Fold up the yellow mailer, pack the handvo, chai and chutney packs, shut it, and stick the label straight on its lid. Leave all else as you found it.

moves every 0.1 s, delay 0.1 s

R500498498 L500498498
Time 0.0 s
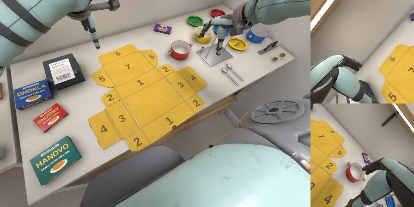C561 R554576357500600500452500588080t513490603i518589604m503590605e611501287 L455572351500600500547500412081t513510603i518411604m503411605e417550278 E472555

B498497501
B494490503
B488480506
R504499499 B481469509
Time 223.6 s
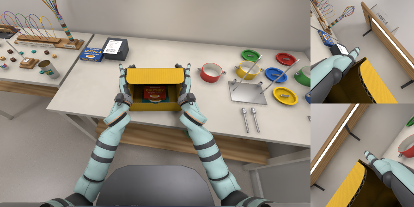C557 R517595348424483563562510578000t548587563i518579606m504588609e567622240 L485595348573483566565491425000t547413562i517426605m504427605e441623236 E500552

R499517487493493491500i500497500 L501517487492507508500i501500500m498504501
R499516490492494490500 L501517489491506509500m498504501
R499514492490494489500 L501514492491506511500i500499500
R499512494489493488500e537487521 L501512494490507512500m498502500
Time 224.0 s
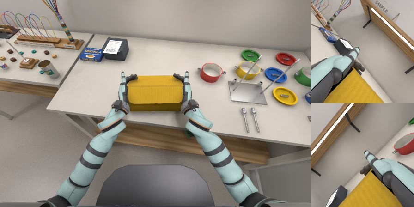C557 R517603343417501556556509582000t548587563i518576606m504588609e582620242 L485603342580501560560490421000t547413562i518426605m504429606e426621238 E500552

R499509496489492487500e536485525 L501509496489508512500m498501499
R500506496490492487500e531483525 L500507496489508512500m499499499
R501504495491491488500e529482525 L499504495490508512500m499497499
R501502495493491489500e526481524 L499502494492509511500m500497499
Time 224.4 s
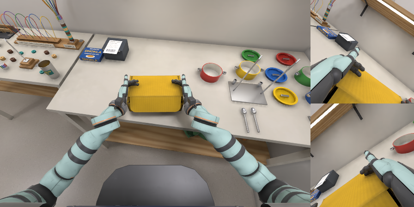C557 R516608341414522546550512586000t548587563i518576606m503587610e592615250 L485608340584522550554488417000t547413562i518426605m503429605e416617245 E500552

R501502495494493490500e519484520 L499502495494507510500m501497499
R501502496495496491500e511489515 L499501497495504509500m502498500
R500501497497498495500 L499500498497502505500m502500501
Lm500501501
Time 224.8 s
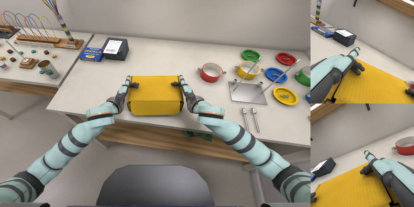C557 R517610339415539535543512590000t548587563i518576606m505589609e600608258 L485610338583540539547487413000t547413562i518426605m504426604e408612252 E500552

Lm499502500
Lm499502500
R500499500 L501498500m499503500
R501495501499501500500 L501494501m499503500
R501490503 L501489503500501500500m499501500
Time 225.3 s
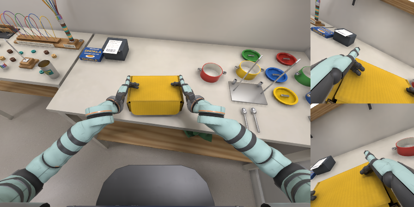C557 R517610339415541534542513590000t548587563i518576606m505588609e601608259 L485610338583541538547486413000t547413562i518426605m503428605e408611254 E500552

R501486506500500501500 L500486506m500499500
R501484507500498501500 L498485508500502500500
R503484508499497500500m500499500 L497484508499504500500
R506484508498496500500 L495484507498505500500
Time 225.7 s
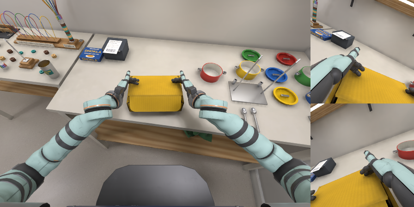C557 R517604342415541533541513590000t548587563i518576606m503586610e602604265 L485604341584541536544486412000t547413562i518426605m503428605e406608260 E500552

R511484508497492500500 L489484508497507500500
R515483509496489499500 L485483508497509501500
R517482510494488499500 L489481505500508507500
R517482510492487499500 L497480501503506514500e487472523
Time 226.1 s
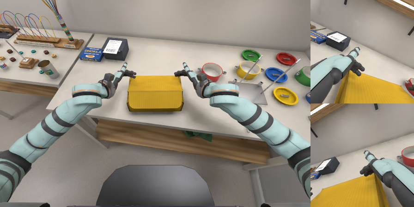C557 R522598346412543519529518594000t548587563i518576606m503586610e613590272 L480598345586544525535483408000t547413562i518426605m503428605e396597267 E500552

R517483510491487499500 L501480499505506517500
R517483511491487499500 L503480498506506517500
R516483511492487499500 L505481496506505517500
R515482511492487499500 L508483495505505517500
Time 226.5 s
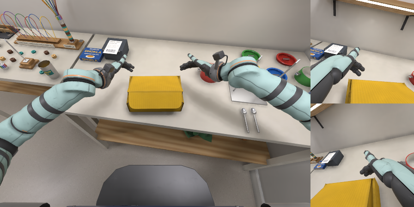C557 R529591350411546496511530595000t548587563i518576606m503586610e620569280 L480590344575563522529499404000t547413562i518426605m503428605e394587277 E500552

R514482512491487498500 L511486494505505517500
R510484512491486499500 L513489492505505517500
R496491509492486499500 L515491491505505517500
R482499507492486499500 L516493491506505517500
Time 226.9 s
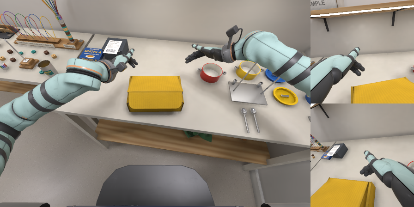C557 R535585355416546472493542590000t548587563i518576606m503586610e616563288 L485586342558579522520512403000t547413562i518426605m503428605e399581287 E500552

R476504505491487499500 L516495491506505517500
R475506504492487499500 L516496491505505517500
R476506503492487498500 L516496490505505517500
R477508502492488498500 L517496490505505517500
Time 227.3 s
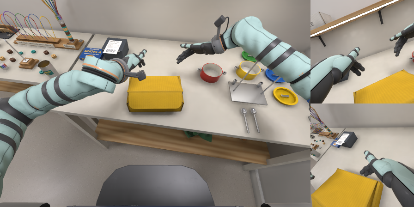C557 R526587357423542452477552582000t548587563i518576606m503586610e606564296 L491585339540588525510523403000t547413562i518426605m503428605e406578294 E500552

R479510501495492499500 L517496490505505517500
R482513499498496499500 L516497490505505517500e525488517
R489517496 L516497490505505517500
R496519495500500500500 L516497490505505516500
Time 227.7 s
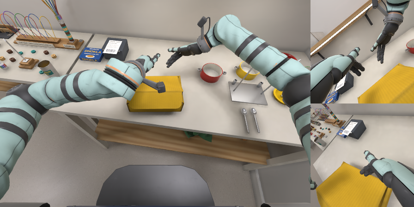C557 R517593357431539439468559574000t548587563i518576606m503586610e595566303 L498584335515594531493532405000t547413562i518426605m503428605e420572304 E500552

R499512496 L510497493503503510500
L503498497501501503500
hold
hold
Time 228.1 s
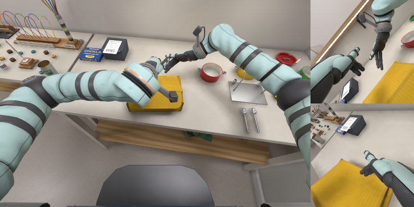C557 R516597356431539439468559574000t548587563i518576606m503586610e594569302 L501583333505594534486534407000t547413562i518426605m503428605e424571306 E500552

hold
hold
Lt503502501i500498500
Lt519520511i500489497m500493499
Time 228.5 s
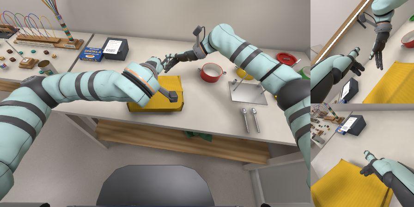C557 R516597356431539439468559574000t548587563i518576606m503586610e594568302 L501583333505594534486534407000t547413562i518426605m503428605e425571305 E500552

Lt520552527i500476492m500480496
Lt498582534i500470486m500471491
Lt458596520i500475487m500472489
Lt450574503
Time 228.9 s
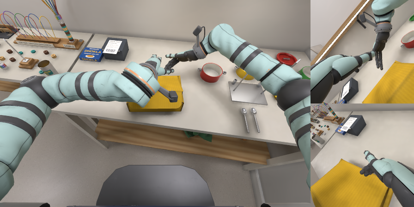C557 R516597356431539439468559574000t548587563i518576606m503586610e594568302 L501583333505594534486534407056t562471594i518400596m503405600e425571305 E500552

Lt460543492m500488493
Lt481518490
hold
Lt499503497
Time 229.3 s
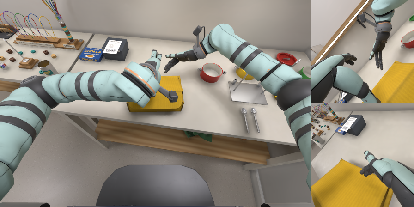C557 R516597356431539439468559574000t548587563i518576606m503586610e594568302 L501583333505594534486534407081t515530591i518390590m503390591e425571305 E500552

Rt499500501i502523493m500530488 Lt500501498
Ri504544477m501538481 Lt499500499
Ri503536481
Ri502522482
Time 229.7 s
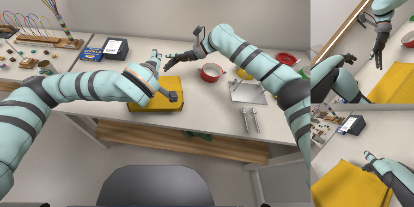C557 R516597356431539439468559574012t547587563i521607594m503616598e594568302 L501583333505594534486534407081t514531589i518390590m503389591e425571305 E500552

Rm500508492
Ri501504495m500506494
hold
Rt500500499
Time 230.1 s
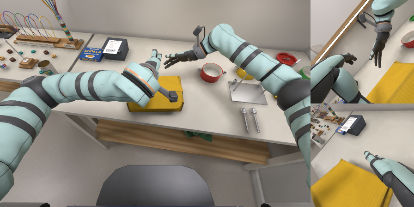C557 R516597356431539439468559574024t547587564i522620582m504627587e594568302 L501583333505594534486534407081t513531589i518390590m503389591e425571305 E500552

Rt500501499m500501499
R499499499 L500500498t500497503i499504503m501504503
R499503497 L501504495502500500500t500491507i499510507m501510507
R500506496 L502507492504500499500t500489509i500512509m500512509
R500507495 L502508491504500499500t500491507i500511508m500512508
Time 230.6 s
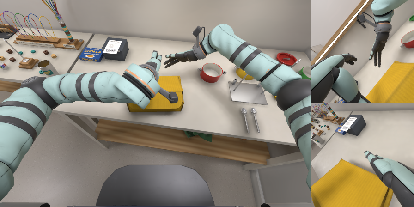C557 R516599356431539439468559574024t547587563i523620582m504629586e594569302 L502585332505593536486536408081t513526594i518396594m504395596e425573305 E500552

R499507495 L503508491504500499500t500494504i500511507m500512507
R499507495 L503509491504500499500t500496502i500512507m500512506
R499507495 L503509492504500500500t500495502i500512505m500511504
R499507495 L502509492503500500500t500494503i500512503m500511502
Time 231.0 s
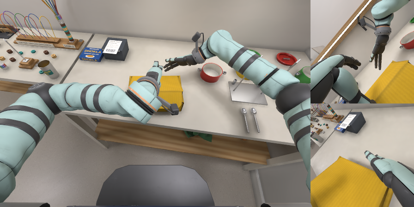C557 R516602354431539439468559574024t547587562i523620582m504629586e595572301 L503589329506591541486542410081t513518599i518410604m504410604e426578303 E500552

R500507495 L502509492504500499500t500492504i500509501m500511500
R500505494 L502508492504500499500t500493503m500511500
R499504492 L502509493504500499500t500489503i500504500m500505500
R499502491 L502510494504500499500t500489501i500505500m500504500
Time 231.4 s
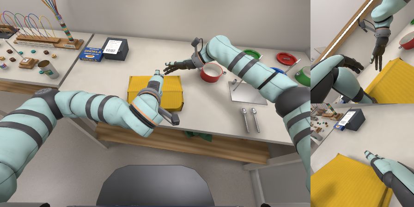C557 R516605352431539439468559574024t547587562i523620582m504629586e596573300 L504593327507589546487546412077t513511603i518421605m504422605e427581302 E500552

R500499491 L502510495503501499500t500493501e499499500
L501510497502501500500t500496500e498497501
L500511500502500500500t500496500e498497501
R499499499 L500511502
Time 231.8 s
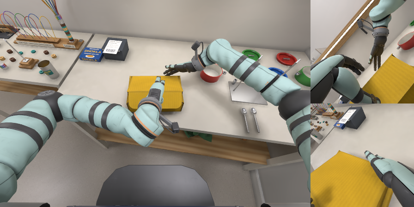C557 R516606350431539439468559574024t547587562i523620582m504629585e597574298 L505599325508586551487551415063t513500605i518425605m504425605e426582301 E500552

L499508502t500498500
L499504500t500494500i500505500m500502500
Lt500499500i501500500m500499500
Li500499500m500499500
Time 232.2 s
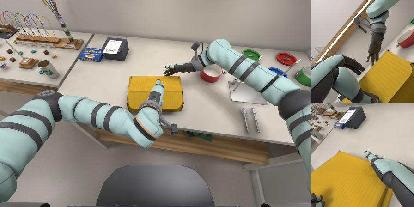C557 R516606350431539439468559574024t547587562i523620582m504629585e597574298 L505602326508586551487552415056t513495605i518428605m504426605e426582301 E500552

Lm500499500
Rm499499501 L499500501
R499498498 L499506506
L500509510
R500499497 L500506513
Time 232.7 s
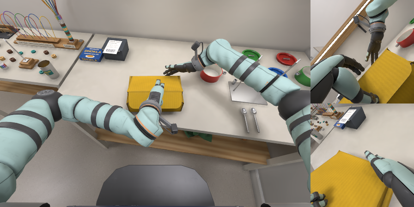C557 R516606350431539439468559574024t547587562i523620582m503629585e598574298 L505604328508586551487552415059t513496605i518426605m504425605e425580302 E500552

R500499497m500499502 L499500514e498486507
R499498497 L499496514t499498500e498484507
R499498496 L499495514e498487506
L499493513t499496500e498488505
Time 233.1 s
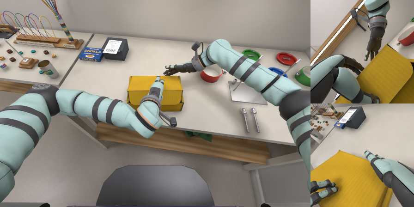C557 R516606349431539439468559574025t547587562i523620582m504631583e598574298 L505605335508586551487551415061t513499604i518425605m504425605e424575304 E500552

R499499496 L499494511498500500500t499495500e499489504
Rm499496505 L500497506492500501500t500494500e500489504
L500500501489500502500
Rm498495505 L500500498493500502500t500494500
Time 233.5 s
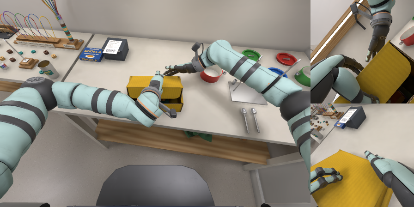C557 R516606348431540439468559574025t547587562i523620582m504631583e599574297 L505604338507590544486544411060t512498604i518425605m504425605e424571306 E500552

Rm498495505 Lt500494500
hold
Lt501495501
Rm499496504 L500500500498500500500
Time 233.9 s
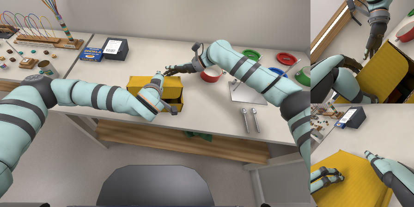C557 R516606348431540439468559574024t547587562i523620582m504629585e599574297 L505604338506591540486541410058t512496604i518425605m504425605e424571306 E500552

Rm499496505 L500502500492500501500
L500504500487500502500
L501505500486500502500
L501505500487500502500t502497500e503492504
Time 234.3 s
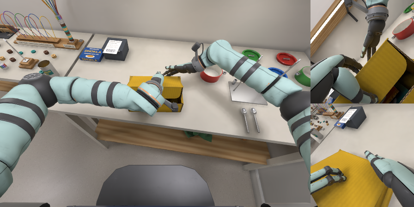C557 R516606348431540439468559574025t547587562i523620582m504630585e599574297 L505606338504596527485528405058t512496605i518425605m504425605e425569306 E500552

R499499499 L500506498487500502500t501498500
R499499501 L500507496487500502500t500495500i500503500m500502500
R499498502 L500507493488500502500t499492500i500504500m500503500
R499498502m499496504 L500507491488500502500i500505500m500504500
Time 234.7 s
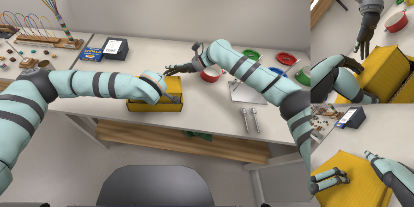C557 R516606349431539439468559574024t547587562i523620582m503628587e598574298 L505608337502600510485510402062t514498605i517425605m503423605e426566308 E500552

R499499502 L500507491487501502500t499490500i500506500
R499499501 L500507493487501502500t500490500i500507500m500507500
R499498500m501502498 L500506497488500502500t500490500i500508500m500507500
Rm501504496 L500505501491500502500i500505500m500504500
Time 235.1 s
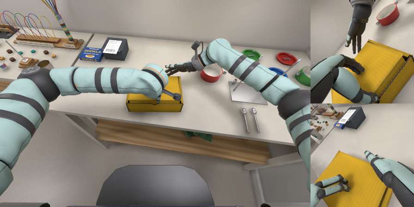C557 R516606350431539439468559574022t547587562i523620582m503625590e597574298 L506611334499600493485493401050t513490605i517428605m503426605e428566308 E500552

L499505505497500500500t499508500i500496501m500498501
L499506507504500499500i501493501
L498506506509500499500i501491500m500495501
L499506503510500498500i501493499m500496500
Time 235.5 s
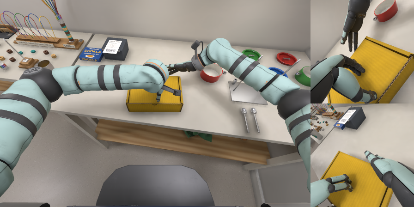C557 R516606350431539439468559574024t547587562i523620582m503629586e597574299 L505613336499600490485490402052t512492605i517429606m503427605e428567308 E500552

L499505502506500499500i500494499
L499503501502500500500m500495500
Lm500494501
Lm500493501
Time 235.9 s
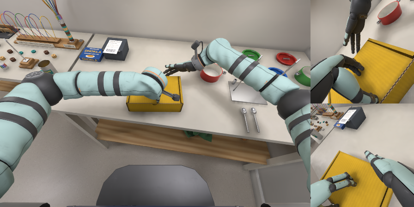C557 R516606351431539439468559574024t547587562i523620582m503629586e597574299 L506614338500600501485501401058t512496605i518423605m504428604e427569307 E500552

R500497500 L497496501t501497500i500504500m500502501
R500493500 L492479505500500500500t501492500i500510500m500504501
R500488500 L484467512503500499500t500489500i500513500m500509500
R500486500 L471474520510500498500t500499500i500502500m500501500
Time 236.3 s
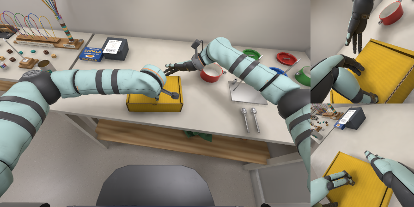C557 R516605350431539439468559574024t547587562i523620582m503629586e597573299 L503609340500600501485501401050t513492605i518429605m504430605e423565307 E500552

R501486500 L461487526516500498500t500489499i499507500m500505499
R501487500 L457495529518500498500t500499500i500503500m500503500e461501483
R501488501 L457497530519499497500t500497500i500504500m500505500e463501481
R503488501 L458498531519499497500t501491498i500507499m500504499e466502480
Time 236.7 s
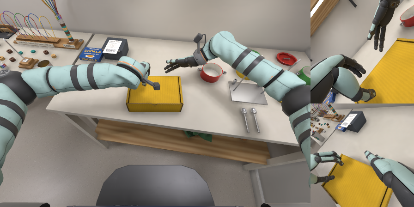C557 R517599351431539439468559574024t547587562i523620582m503629586e598570300 L487604353504597524485524404037t513485605i518436605m504435605e407565300 E500552

R506490500 L458498531518500497500t500501500i500501500m500501500e469503479
R509493499 L458498531518500497500t500501500e473503479
R511496498501498500500 L458498531519499497500e478505481
R511498497506494498500 L458498531519499497500e483508482
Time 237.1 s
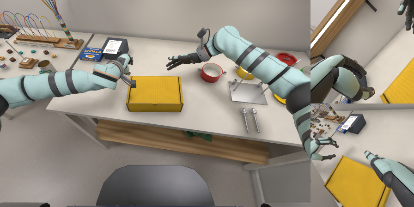C557 R520596352431539439468559574024t547587562i523620582m503629586e600568299 L470603366507588547487547413033t513483604i518438605m504437605e397565293 E500552

R510500498511491497500 L458498531519500497500e488511484
R510501498513489496500 L458497531519500497500e493514486
R509502497513488496500 L459500531519499497500e499520489
R509502497514488496500 L460504532519499497500e507527492
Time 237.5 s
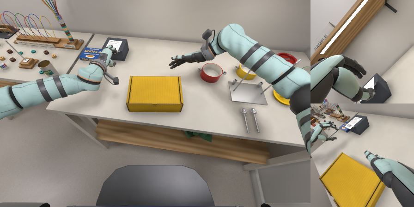C557 R525598351442552437460549578024t547587562i523620582m503629586e601568298 L449602383510569572491572432035t513484604i518437605m504437605e391571285 E500552

R510503497514488496500 L466514529517500498500e515532496
R510502497514488495500 L479531520511500499500e523532502
R509502496514488495500 L492538511
R509502496513488496500 L500522504
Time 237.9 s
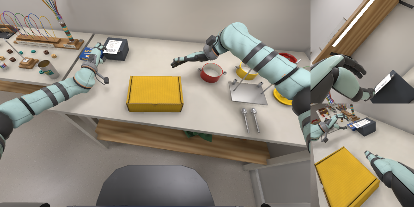C557 R530599350458569441448535578024t547587562i523620582m503629586e603568297 L437612394512554583493584447035t513484604i518437605m504437605e398583284 E500552

R510502496513488496500 L502505500
R510502496514488496500
R509503496514488496500
R509503496514488496500
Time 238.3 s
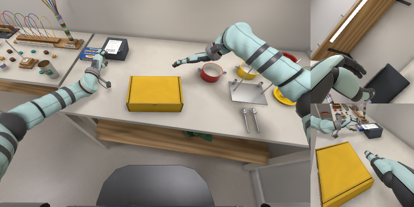C557 R534602350472582451436522573024t547587562i523620582m503629586e605569295 L437616395512553584493585447035t513484604i518437605m504437605e399584284 E500552

R509503496513489496500
R509503496513489496500
R510502496514488496500
R510503496514488495500
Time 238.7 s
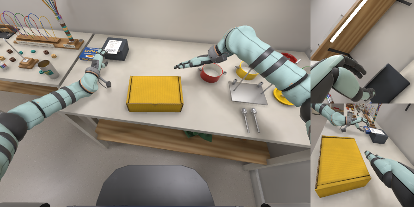C557 R538604349483592463426513566024t547587562i523620582m503629586e608570293 L437616395512553584493585447035t513484604i518437605m504437605e399584284 E500552

R509503495513488495500
R509503495513488496500
R510503496514488496500
R510504496514489496500
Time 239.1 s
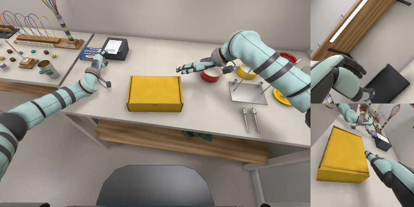C557 R543606348496599484414504551024t547587562i523620582m503629586e612573288 L437616395512553584493585447035t513484604i518437605m504437605e399584285 E500552

R510504495513489496500
R510504495513488496500
R508503496512489496500
R504501497507494498500
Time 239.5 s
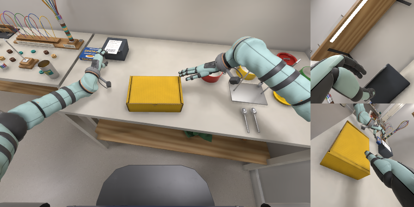C557 R548608347502600505407501536024t547587562i523620582m503629586e615576283 L437616395512553584493585447035t513484604i518437605m504437605e399584285 E500552

hold
hold
L504501517
R500498499 L507503534
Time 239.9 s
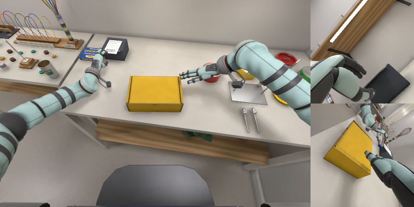C557 R549609347503600509405500533024t547587562i523620582m503629586e615576282 L437616396512553584493585447035t513484604i518437605m504437605e402585287 E500552

L508502531
L505500519
L501498508
hold
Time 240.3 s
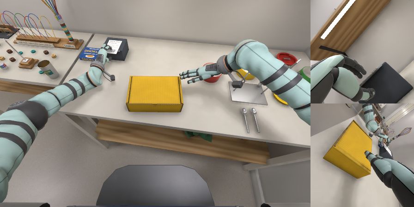C557 R549609347503600509405500533024t547587562i523620582m503629586e615576282 L439618407512553584493585447035t513484604i518437605m504437605e413583294 E500552

L500497498
hold
Lt500497500i500502500m500503500
Lt500495500i500505500m500505500
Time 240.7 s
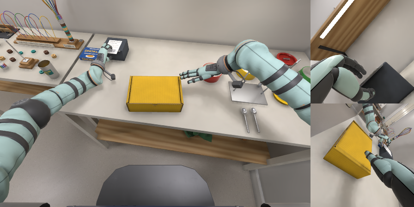C557 R549609347503600509406500533024t547587562i523620582m503629586e615576282 L439617408512553584493585447035t513484604i518437605m504437605e413583295 E500552

hold
L500498498501500500500t500496500i500505500m500505500
Lt500496500i500505500m500505500
Lt500496500i500505500m500505500
